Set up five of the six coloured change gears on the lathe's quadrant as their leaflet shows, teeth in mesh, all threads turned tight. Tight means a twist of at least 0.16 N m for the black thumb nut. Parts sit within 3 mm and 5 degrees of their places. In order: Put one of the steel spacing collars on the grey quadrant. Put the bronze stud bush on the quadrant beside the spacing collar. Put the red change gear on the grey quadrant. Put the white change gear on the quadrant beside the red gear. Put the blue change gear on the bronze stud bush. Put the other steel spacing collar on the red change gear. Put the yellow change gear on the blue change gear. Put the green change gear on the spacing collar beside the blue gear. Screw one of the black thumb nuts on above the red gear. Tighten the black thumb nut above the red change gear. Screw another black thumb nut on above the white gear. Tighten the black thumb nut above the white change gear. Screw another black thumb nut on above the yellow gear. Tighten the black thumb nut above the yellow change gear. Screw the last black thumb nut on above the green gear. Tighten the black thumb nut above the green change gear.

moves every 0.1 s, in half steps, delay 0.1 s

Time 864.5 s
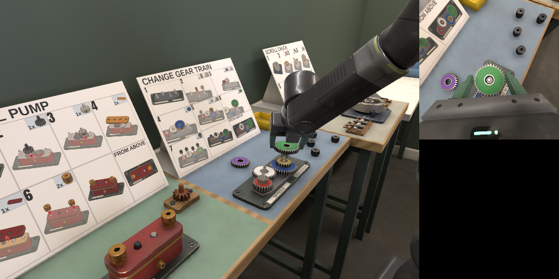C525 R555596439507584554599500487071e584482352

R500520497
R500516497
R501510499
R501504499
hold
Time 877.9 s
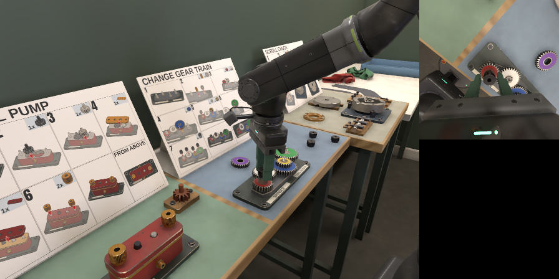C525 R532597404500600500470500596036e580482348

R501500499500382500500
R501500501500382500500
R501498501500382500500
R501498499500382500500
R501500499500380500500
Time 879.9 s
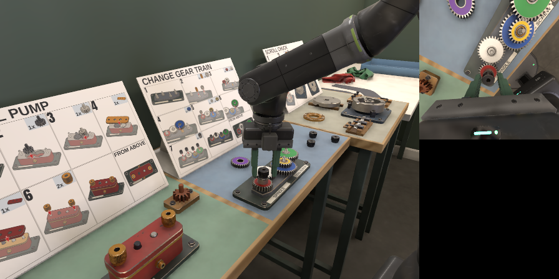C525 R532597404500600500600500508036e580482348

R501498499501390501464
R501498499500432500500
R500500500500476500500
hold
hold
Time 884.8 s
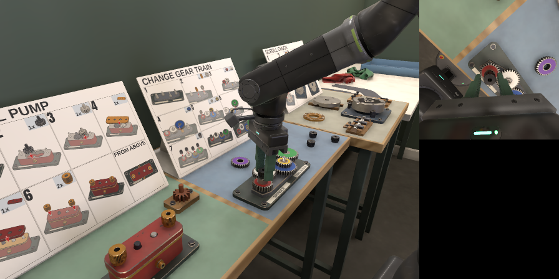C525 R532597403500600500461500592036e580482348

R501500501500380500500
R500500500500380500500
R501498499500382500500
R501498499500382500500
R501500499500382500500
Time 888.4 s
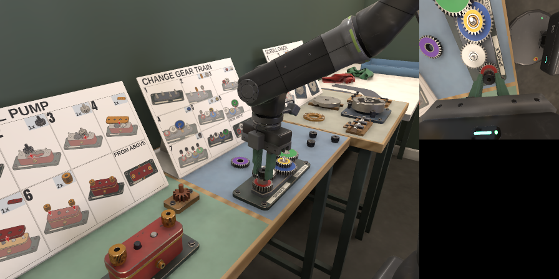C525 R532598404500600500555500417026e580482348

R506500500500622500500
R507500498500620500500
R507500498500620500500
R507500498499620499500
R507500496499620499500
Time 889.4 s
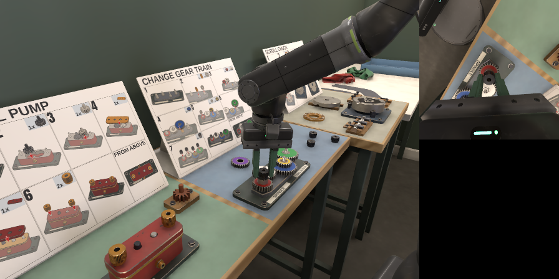C525 R532598404500600501401500510026e580482348

R503500494499620501500
R503500494499620501500
R501500496499620501500
R501500496499620501500
R500500497499620501500
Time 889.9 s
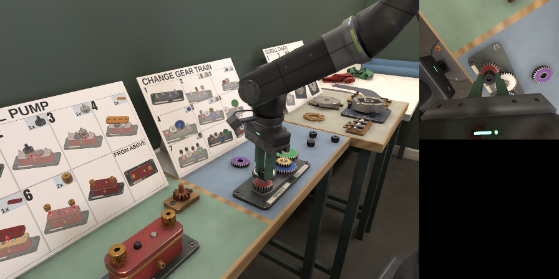C525 R532598404500600500466500594026e580482349

R500500497500620500500
R500500497500594500510
R501498499500544500500
hold
hold
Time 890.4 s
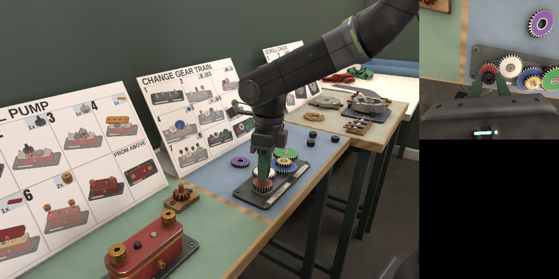C525 R532598404501600500540500591036e580482348

R500500500501500501500
hold
R501500499500474500500
R501500499500430500500
R500500500500398500500
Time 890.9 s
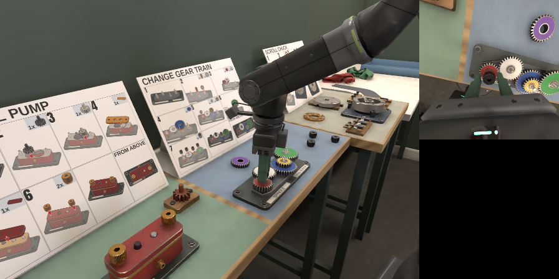C525 R532598404500600500526500596036e580482348

R500498500500388500500
R501498499500388500500
R501500499500388500500
R501500499500388500500
R500500500500388500500
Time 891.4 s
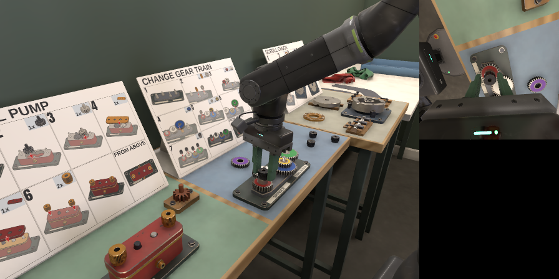C525 R532598404500600500429499571036e580482348

R500498500500388500500
R500498500500386500500
R503500500500412500464
R503500500501458499500
hold
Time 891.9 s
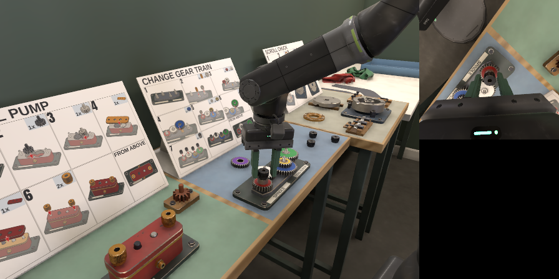C525 R532598404500600500401500487036e580482348

hold
hold
hold
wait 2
R503500500499544499500
R503500500499588499500
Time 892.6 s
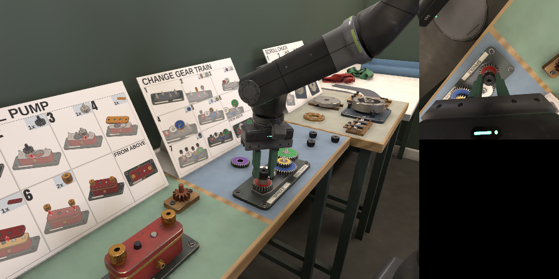C525 R532598404500600500401500489026e580482348

R503500500500606500500
R504500498500608500500
R504500498500606500500
R504500498500602500500
R504500498500584500500
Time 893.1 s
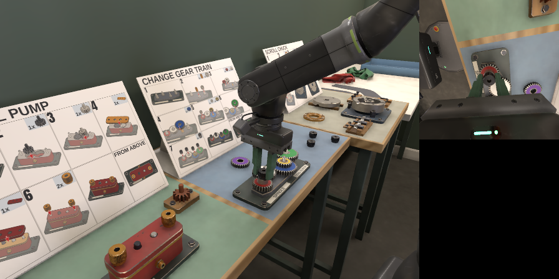C525 R532598404500600500435500576026e580482348

R504500498500566500500
R504500498500558500500
R504500498500556500500
R504500498500556500500
R503500497500554500500
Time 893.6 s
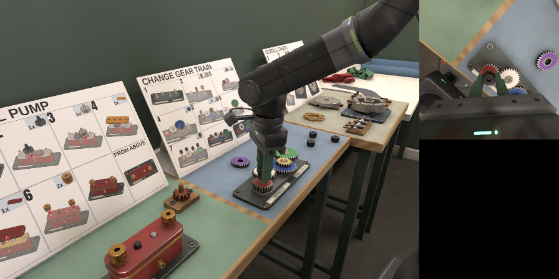C525 R532598404500600500486500599026e580482348

R501500499500534500500
R501500499500514500500
hold
hold
R501498499500502500517
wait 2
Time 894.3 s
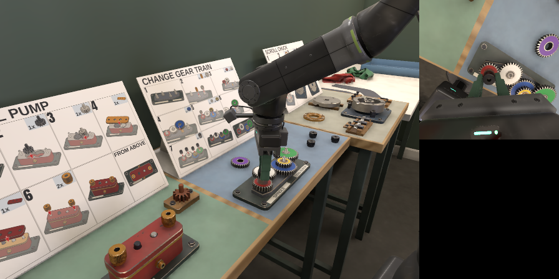C525 R532598404500600500506500600026e580482348

hold
hold
R500500500
hold
hold
hold
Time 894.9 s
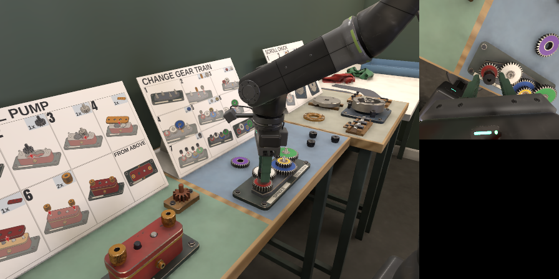C525 R532598404500600500507500600043e580482348

hold
hold
R501500501
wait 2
R501500499
hold
R501498499
R501492499
R503486500500498500500
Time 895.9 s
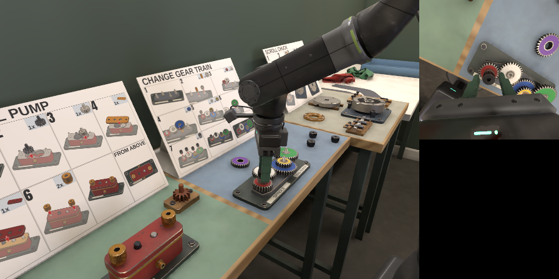C525 R532598404500600500507500600043e580482349

R511474505500490500500
R524464515500478500500
R543464530500458500500
R559470548500440500504
R569478570500424500500
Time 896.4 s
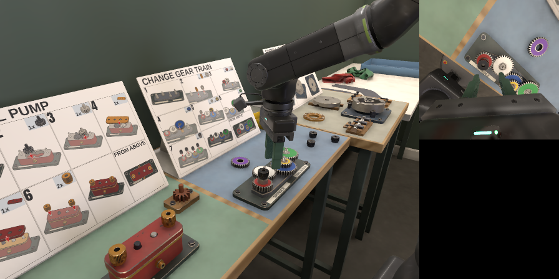C525 R539590409500600500483500598043e585481346

R570488586500412500500
R568496594500408500500
R567498598501408499500
R565500600501408499500
R564502601501408499500
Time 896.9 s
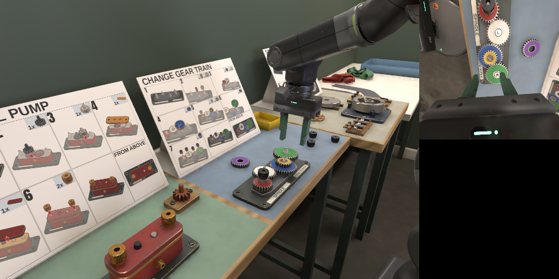C525 R558588433499600500416500554047e585482356

R565508600501408499500
R565514597501408499500
R566526593501408499500
R566534587501410499500
R559538577501418499500
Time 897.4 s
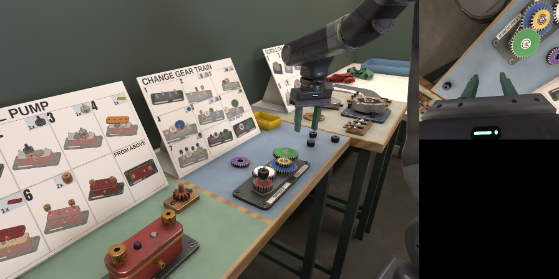C525 R576592460500600500404500471047e584489377

R550534566501430499500
R535524544503450500500
R522514526501470501500
R510504510501486499500
R501500501501496499500
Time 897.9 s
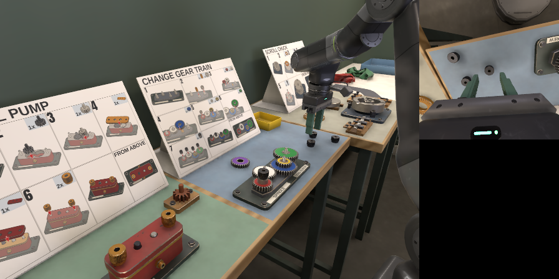C525 R586599474499600500429499429047e586496392

R497498497
hold
R500498497500500500500
hold
R500502497
R497510497
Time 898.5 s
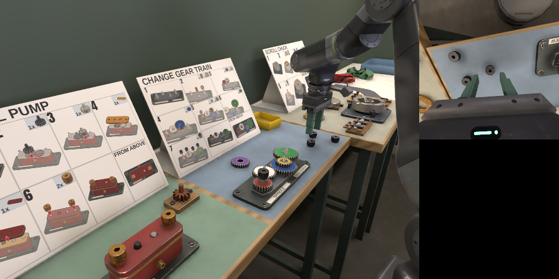C525 R586599474500600500430500429047e586497392

R497522497
R497532497
R497538497
R497536497
R498528496
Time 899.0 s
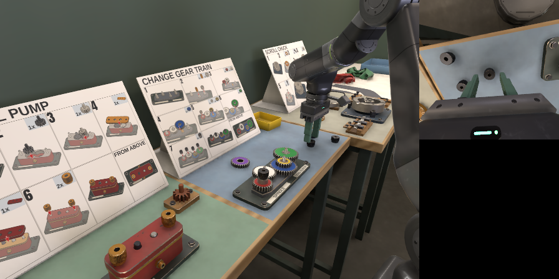C525 R585607474500600500430500429047e585499395

R500516497
R500508497500500500460
R500502497500500500460
R500498497500500500460
R500498497
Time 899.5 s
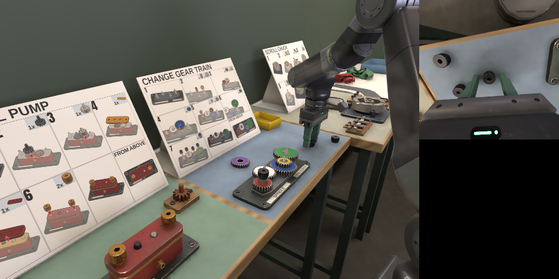C525 R585611474500600500430500429038e585500397

R500498497500500500472
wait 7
R498498496
hold
hold
hold
R500490494500498500500
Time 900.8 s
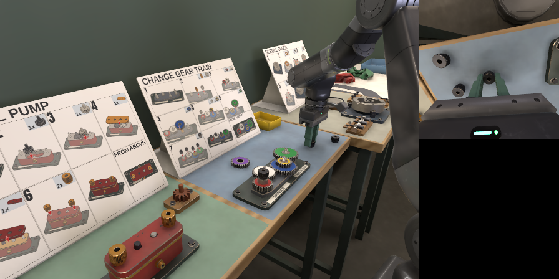C525 R585611474500600500430500429026e585500397

R497482492500494500500
R490468485501478501500
R482456475500460500500
R471444461501440499500
R462438453501424499500
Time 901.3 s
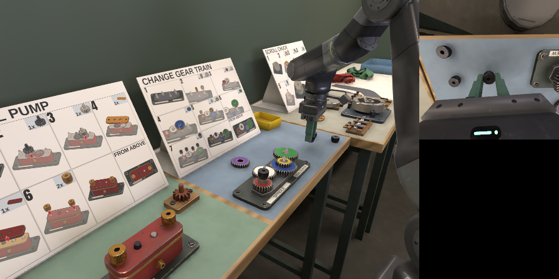C525 R582603470500600500448500415026e585497392

R457436446500414500500
R456440445499410501500
R453450439500408500500
R450462436500408500500
R447478431500408500500
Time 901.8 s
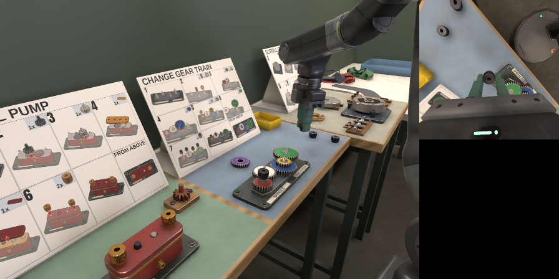C525 R570588455500600501528501404026e584488375

R444490428500408500500
R443496427500410500500
R443498427500410500500
R444506428499408501500
R444512428499408501500
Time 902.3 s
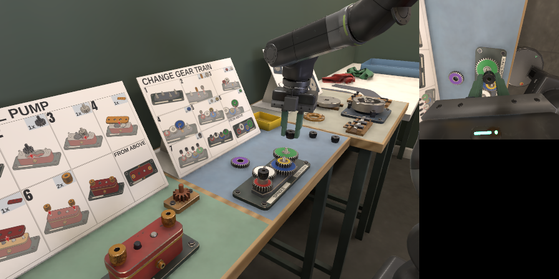C525 R554586435500600501592500460026e583484360

R444520431500410500500
R446526432500410500500
R451526438499418501500
R460522449499430501500
R472516463500450500500
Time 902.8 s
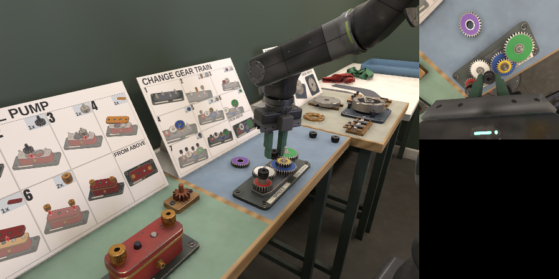C525 R540593417500600500592500540026e581482353

R484510476500470500500
R493504490
hold
R500498500500500500500
hold
hold
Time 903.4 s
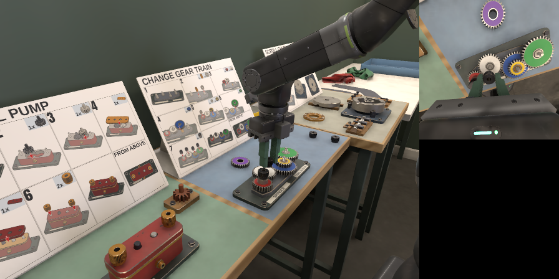C525 R537595413500600500582500557026e580482352

hold
R503500500
R503500503
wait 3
R500498500
R499500501
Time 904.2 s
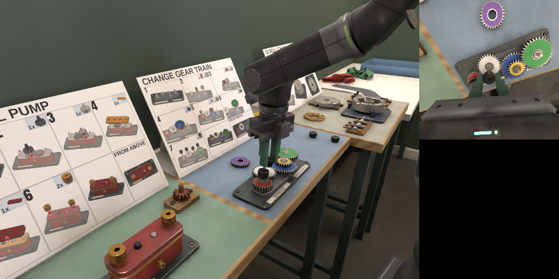C525 R537595414500600500582500557026e580483352

R497500506
R496502510
R496506510
R496510507500498500500
R499512504
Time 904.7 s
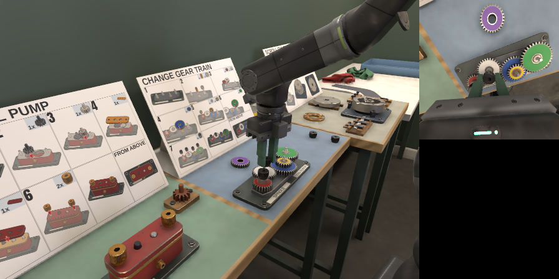C525 R536596416500600500582500557026e578483354

R501512501
R501512499
R501512499
R501508499
R501504499500508500500
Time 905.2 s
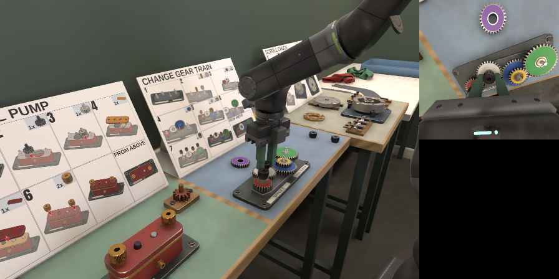C525 R536600416500600500582500558026e576484356

R499502499500550500500
R499502499500596500500
R500502500501616501500
R500502500500620500500
R500502500500620500500
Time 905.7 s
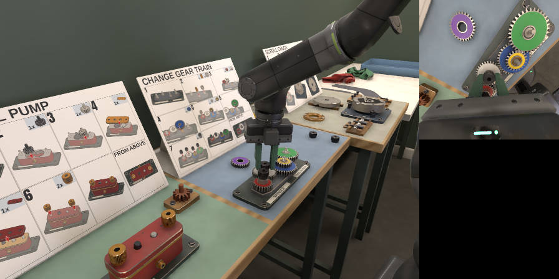C525 R535600416500600500600500491026e576484356

R503502500500620500500
R503500500500620500500
R503500500500620500500
R504500498500620500500
R504500498500620500500
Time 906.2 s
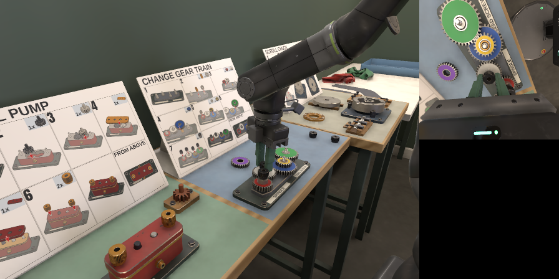C525 R535600417500600500535500406026e576484356

R506500500500620500500
R506500497500620500500
R506500497500620500500
R507500496500620500500
R507500496500620500500
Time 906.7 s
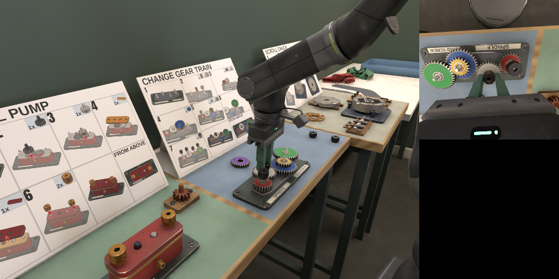C525 R535600417500600500431500428026e575484356

R505500494500620500500
R505500494500620500500
R505500494500622500500
R504500493499622501500
R504500493499620501500
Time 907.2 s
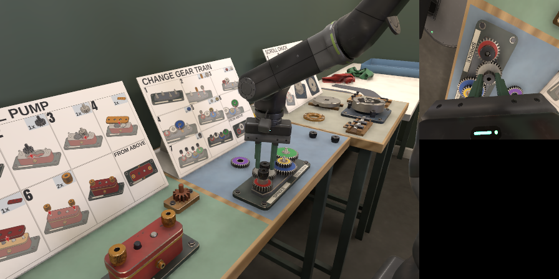C525 R535600418500600501405500532026e576484356

R501500493499620501500
R501500493499620501500
R501500493499620501500
R500500494499620501500
R500500494500620503500
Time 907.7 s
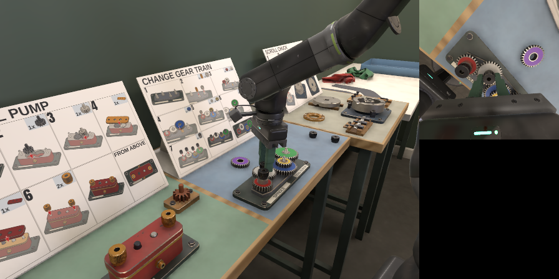C525 R536600417501600500488500599026e576484356

R500500494501612501500
R498500496500570500500
R500500497500526500500
hold
hold
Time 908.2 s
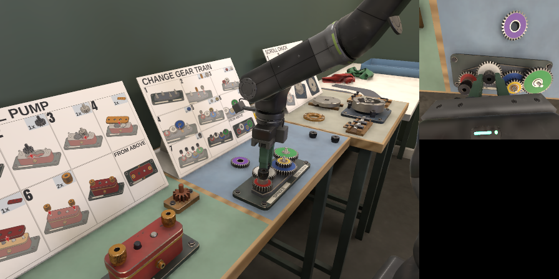C525 R536600417500600500550500587026e576484356

R500500497500500500510
hold
hold
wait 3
R500498500500492500500
R500498500500450500500
